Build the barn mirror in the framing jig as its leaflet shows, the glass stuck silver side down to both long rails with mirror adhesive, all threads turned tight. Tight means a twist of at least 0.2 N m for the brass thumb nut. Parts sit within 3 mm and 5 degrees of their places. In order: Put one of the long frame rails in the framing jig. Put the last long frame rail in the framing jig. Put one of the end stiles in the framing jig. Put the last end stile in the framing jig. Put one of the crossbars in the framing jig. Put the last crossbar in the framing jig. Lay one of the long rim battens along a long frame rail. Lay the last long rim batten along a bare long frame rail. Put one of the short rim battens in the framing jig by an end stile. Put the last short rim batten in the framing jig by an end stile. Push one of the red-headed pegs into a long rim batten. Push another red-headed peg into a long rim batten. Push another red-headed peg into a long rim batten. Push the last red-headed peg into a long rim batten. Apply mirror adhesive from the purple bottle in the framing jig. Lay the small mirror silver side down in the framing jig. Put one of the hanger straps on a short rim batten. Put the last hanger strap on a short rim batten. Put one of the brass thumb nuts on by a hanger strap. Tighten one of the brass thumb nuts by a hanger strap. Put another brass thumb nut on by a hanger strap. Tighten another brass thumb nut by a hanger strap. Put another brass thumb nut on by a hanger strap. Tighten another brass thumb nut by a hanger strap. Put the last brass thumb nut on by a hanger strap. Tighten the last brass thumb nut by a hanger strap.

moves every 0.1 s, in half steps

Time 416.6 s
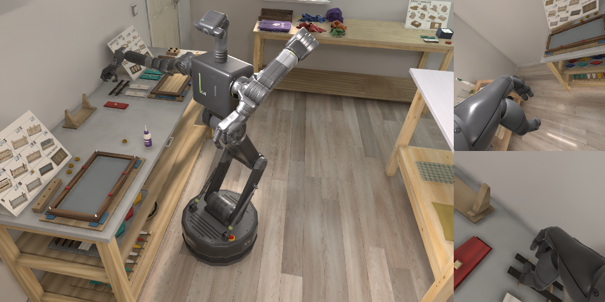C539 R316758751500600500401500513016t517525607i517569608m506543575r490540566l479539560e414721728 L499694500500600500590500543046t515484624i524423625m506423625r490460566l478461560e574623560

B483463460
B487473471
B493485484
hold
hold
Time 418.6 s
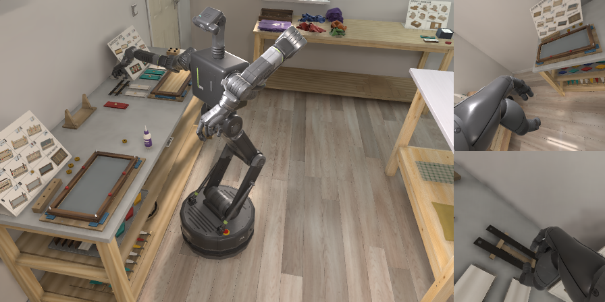C539 R323766774500600500402500520016t517525607i517569608m506543575r490540566l479539560e420725746 L487694510500600500593500536046t515484624i524423625m506423625r490460566l478461560e564623566

hold
hold
hold
R498498499
hold
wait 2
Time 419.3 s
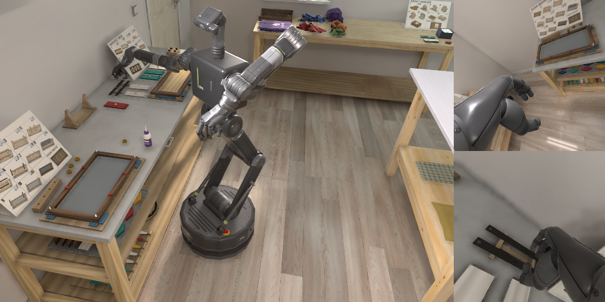C539 R323766774500600500402500520016t517525607i517569608m506543575r490540566l479539560e420725746 L487694510500600500593500536046t515484624i524423625m506423625r490460566l478461560e564623566

R499512497
R500528496500498500500
R500548496500496500500
R498556495500496500500
R498552495
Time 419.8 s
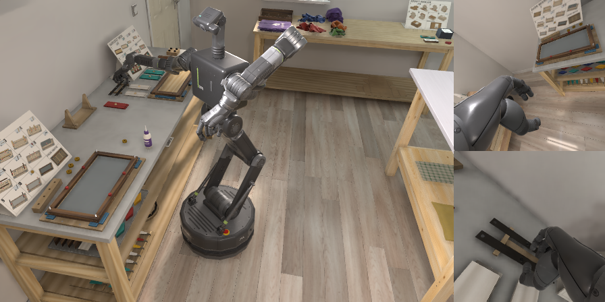C539 R323777774500600500402500517016t517525607i517569608m506543575r490540566l479539560e419727744 L487694510500600500593500536046t515484624i524423625m506423625r490460566l478461560e564623566

R500538496
R500526496
R501518498
R499512497
R499508497
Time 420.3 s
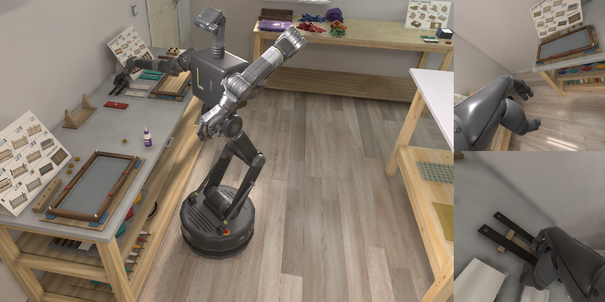C539 R323783774500600500402500517016t517525607i517569608m506543575r490540566l479539560e418730742 L487694510500600500593500536046t515484624i524423625m506423625r490460566l478461560e564623566

hold
R501500498500498500500
hold
R501496498500500500500
R499496497
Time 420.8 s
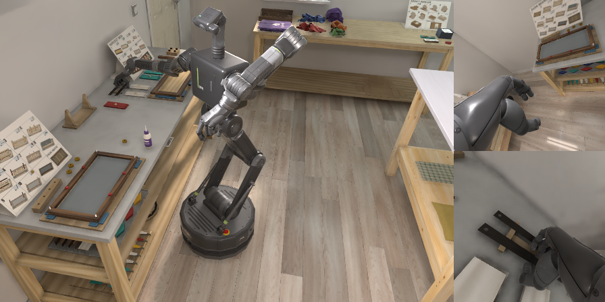C539 R323783774500600500401500517016t517525607i517569608m506543575r490540566l479539560e418730742 L487694510500600500593500536046t515484624i524423625m506423625r490460566l478461560e564623566

Rt500503500i500497500
Rt501505500i501495500
Ri501495500
Ri501495500
Rt500502500i500495500
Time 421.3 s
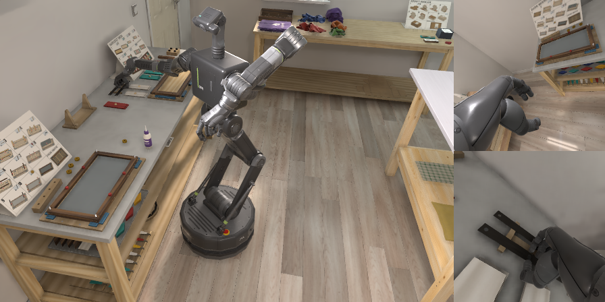C539 R323783774500600500401500517008t518530607i518562608m506543575r490540566l479539560e418730742 L487694510500600500593500536046t515484624i524423625m506423625r490460566l478461560e564623566

Ri500495500
Rt500501500i500499500
Rt500501498i500498498m500500499r500500499l500500499
Rt500504497i501495497m500500497r500500497l500500497
Rt500506497i501493497l501500497
Ri501493497m500500497r500500497l501501497
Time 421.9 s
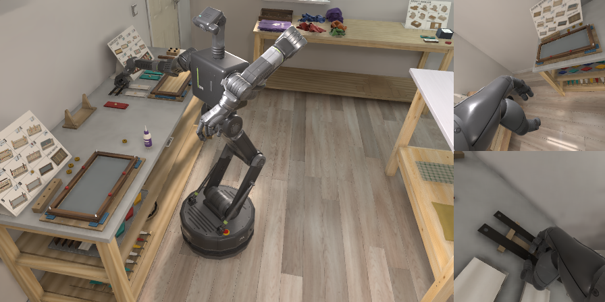C539 R323783774500600500401500517007t518531607i518561608m506544572r490540564l479539557e418730742 L487694510500600500593500536046t515484624i524423625m506423625r490460566l478461560e564623566

Rm500500497r500500497l501501497
Rm500500497
Rm500500497r500500497l500500498
hold
Rm500500497r500498499l500500498
Rm500500498
hold
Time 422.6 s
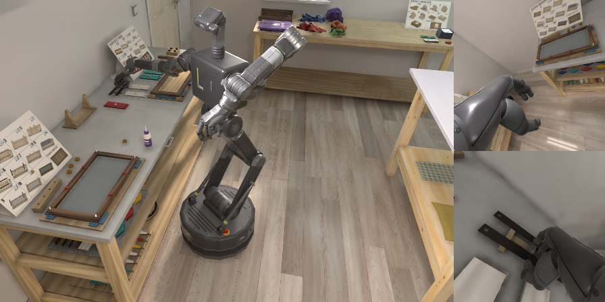C539 R323783774500600500401500517007t517531607i518561608m506544566r490538560l479540553e418730742 L487694510500600500593500536046t515484624i524423625m506423625r490460566l478461560e564623566

Rr500499501
Rr500499501
Rr500499501
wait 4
R499484497
R499468497
R499448497
R500434496
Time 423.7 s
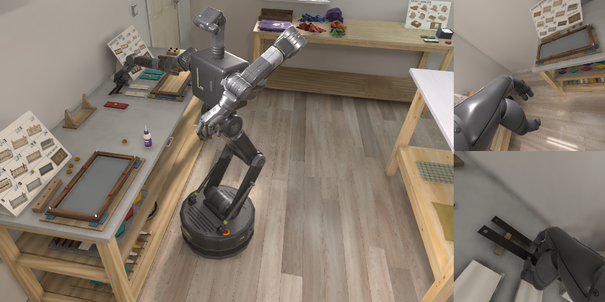C539 R323776774500600500401500517007t518531607i518561608m506544566r490537561l479540553e419728743 L487694510500600500593500536046t515484624i524423625m506423625r490460566l478461560e564623566

R502424486500498500500
R506426472500494500500
R512442446500488500500
R515460419500482500500e526506510
R518478398500478500500
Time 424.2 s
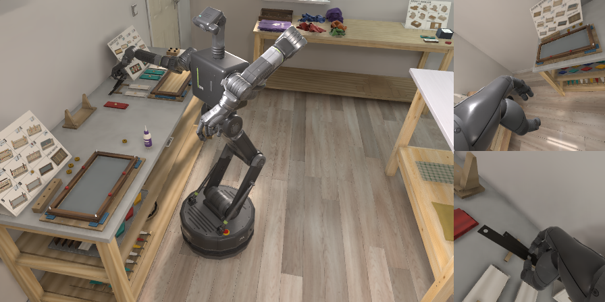C539 R325762763499600500400499509006t518531607i518561608m506544566r490537561l479540553e424727746 L487694510500600500593500536046t515484624i524423625m506423625r490460566l478461560e564623566

R521490391498476499500
R522496389499474497500
R521496387499474497500
R521496387498474499500
R522496385498474499500
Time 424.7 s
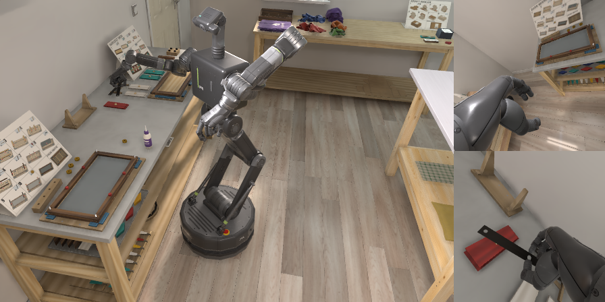C539 R331761732500600500401500484006t518531607i518561608m506544566r490537561l479540553e429731746 L487694510500600500593500536046t515484624i524423625m506423625r490460566l478461560e564623566

R521494387500474500500
R521494387500476500500e496500498
R520496388498476499500e492496498
R521494387498474499500
R520494388498474499500
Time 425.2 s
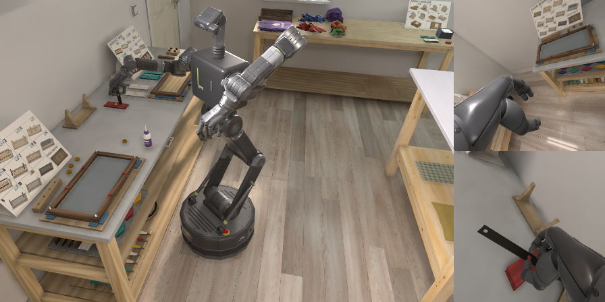C539 R337760703500600500408500462006t518531607i518561608m506544566r490537561l479540553e427732745 L487694510500600500593500536046t515484624i524423625m506423625r490460566l478461560e564622566

R520494388498476499500
R520494390498476499500
R520494388500474500500
R522494389500474500500
R522494389497476501500
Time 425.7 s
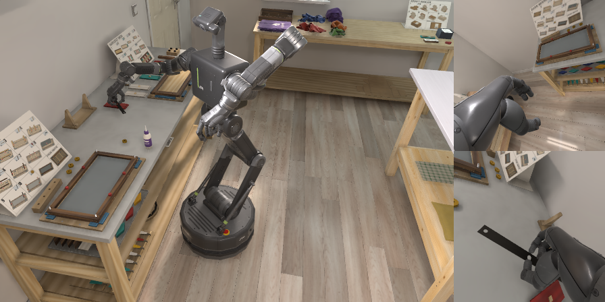C539 R343759674500600501418501442006t518531607i518561608m506544566r490537561l479540553e417729742 L487694510500600500593500536046t515484624i524423625m506423625r490460566l478461560e564622566

R520494388497476501500
R519496388498476499500
R519494388500476500500
R520494388499474502500
R520494388497474501500
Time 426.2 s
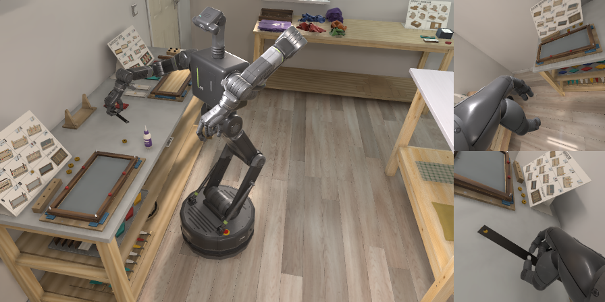C539 R348758648500600501432500427006t518531607i518561608m506544566r490537561l479540553e402726732 L487694510500600500593500536046t515484624i524423625m506423625r490460566l478461560e564622566

R521494387498474499500
R521494387498476499500
R520494388498476499500
R520494390498476499500
R520494388499474502500
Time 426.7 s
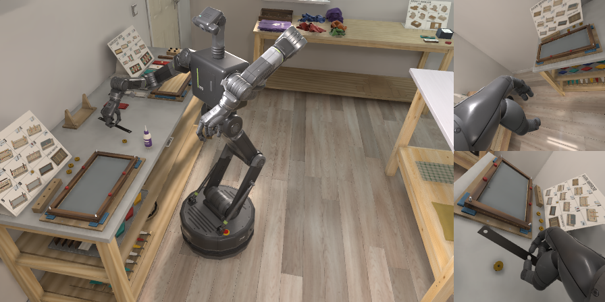C539 R354757616501600500452500412007t518531607i518561608m506544566r490537561l479540553e391735708 L487694510500600500593500536046t515484624i524423625m506423625r490460566l478461560e564622566

R522496389499474502500
R524494390497476501500
R523494392498476499500
R521498393500476500500
R520516404499478502500
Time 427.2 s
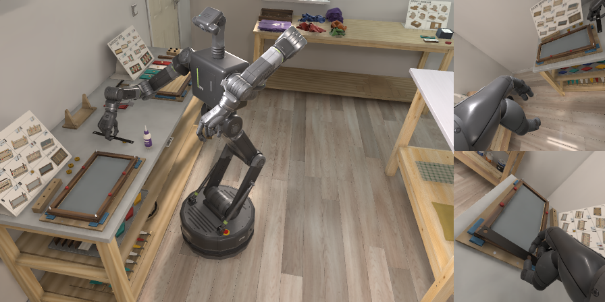C539 R360757587500600501473501404007t518531607i518561608m506544566r490537561l479540553e387737681 L487695509500600500593500536046t515484624i524423625m506423625r490460566l478461560e564622566

R516534422497482501500
R510544454498490499500
R503540484498496499500
R500526500
hold
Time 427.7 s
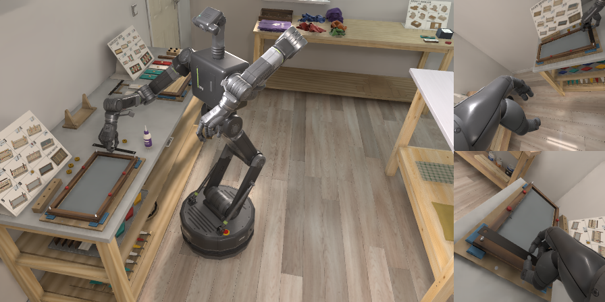C539 R362766578501600500480500402006t518531607i518561608m506544566r490537561l479540553e389739672 L487695509500600500593500536046t515484624i524423625m506423625r490460566l478461560e564622566

R498498504499500502500
hold
hold
R501502503
R500506504
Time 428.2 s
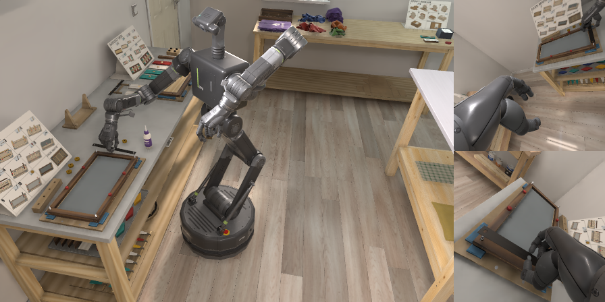C539 R362766578500600500480500402006t518531607i518561608m506544566r490537561l479540553e389739672 L487695509500600500593500536046t515484624i524423625m506423625r490460566l478461560e564622566

R498510504501498498500
R498510504503498499500
R501508503
R501508503
R498508504
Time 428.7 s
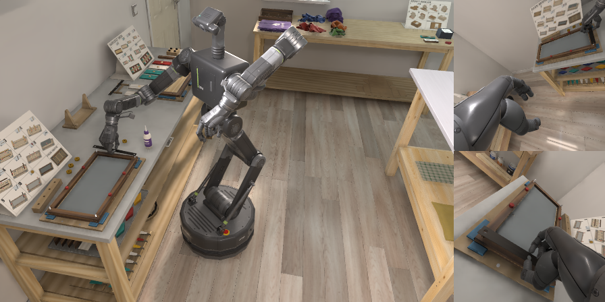C539 R362769578500600501481501402006t518531607i518561608m506544566r490537561l479540553e390740672 L487695509500600500593500536046t515484624i524423625m506423625r490460566l478461560e564622566

R498506504
R499506502
R499506502
R499506502500498500500
R499506502
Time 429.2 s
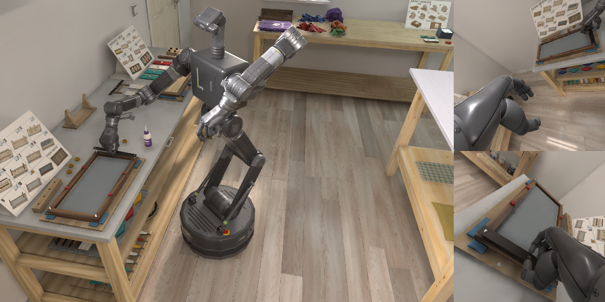C539 R361771579500600501481501402006t518531607i518561608m506544566r490537561l479540553e390740673 L487695509500600500593500536046t515484624i524423625m506423625r490460566l478461560e564622566

R499506502
R502506501
R502506501
R499506502
R499506502
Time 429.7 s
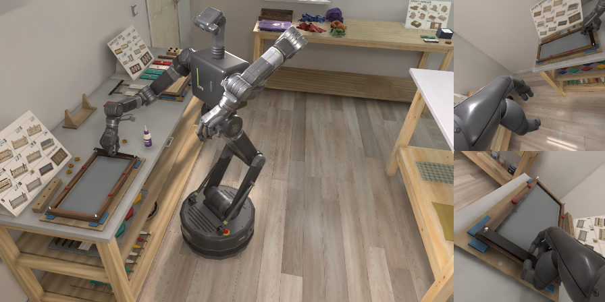C539 R362773579500600501482501402006t518531607i518561608m506544566r490537561l479540553e391741673 L487695509500600500593500536046t515484624i524423625m506423625r490460566l478461560e564622566

R499506502
R499506502
R499506502
R501506503
R501506503
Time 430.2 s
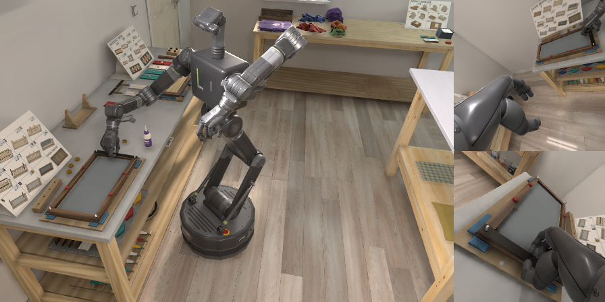C539 R362775579500600501482501402006t518531607i518561608m506544566r490537561l479540553e391742673 L487695509500600500593500536046t515484624i524423625m506423625r490460566l478461560e564622566

R499506502
R499506502
hold
R499504502i501495498r500499501
hold
R499498502r500499501
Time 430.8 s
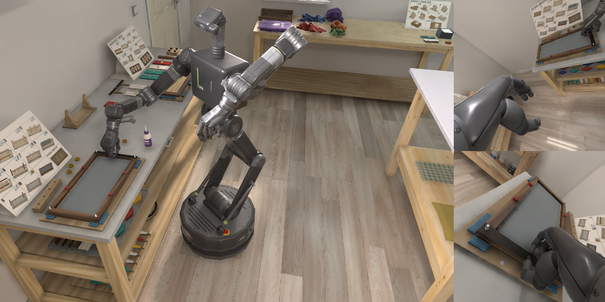C539 R362776579500600501482501402007t518531607i518561608m506544566r490536561l479540553e391742673 L487695509500600500593500536046t515484624i524423625m506423625r490460566l478461560e564622566

hold
hold
hold
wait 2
Rt500504497i501496498
Rt500502499i500498499
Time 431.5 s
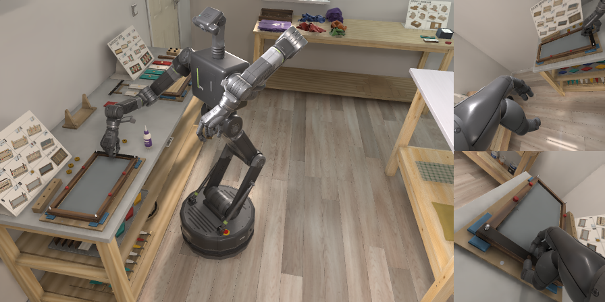C539 R362776579500600501482501402006t518531607i518561608m506544566r490536562l479540553e391742673 L487695509500600500593500536046t515484624i524423625m506423625r490460566l478461560e564622566

Rt500499500i500501500
Rt500498500
Rt500497500i500502500
Rt500497500i500503500
Rt499495500i499507500m500500503r500501501l500500502
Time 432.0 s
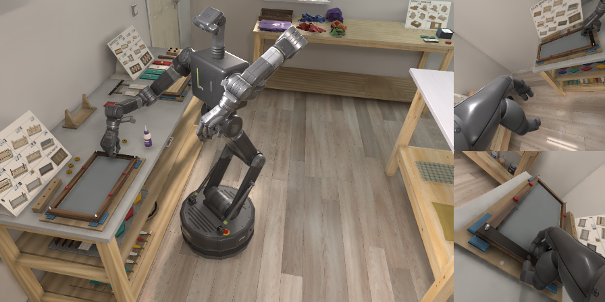C539 R362776579500600501482501402010t518529607i518563608m506544566r490536562l479540553e391742673 L487695509500600500593500536046t515484624i524423625m506423625r490460566l478461560e564622566

Ri499507500m500500505r500502502l500500503
Rm500500506l500499503
Rt500499500m500500505l500500502
Rr500501501l500500502
Rm500500502r500501501
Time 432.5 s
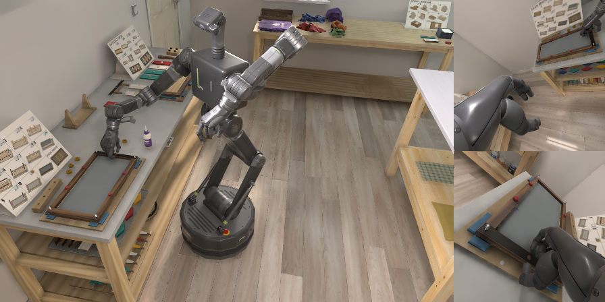C539 R362776579500600501482501402018t517524607i517571608m506543574r490538564l478540557e391742673 L487695509500600500593500536046t515484624i524423625m506423625r490460566l478461560e564622566

Rr500501501l500500502
Rr500501501l501499502
Rr500501501l500500502
Rr500501501l500500501
hold
R501500503
R500500504
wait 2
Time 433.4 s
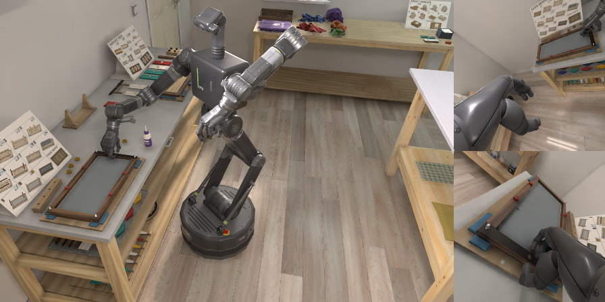C539 R362776579500600501482501402018t517524607i517571608m506543574r490540566l478539559e391742674 L487695509500600500593500536046t515484624i524423625m506423625r490460566l478461560e564622566

hold
R499486502
R498468504
R497448512500502500500
R495436524500506500500
R488440550500512500500
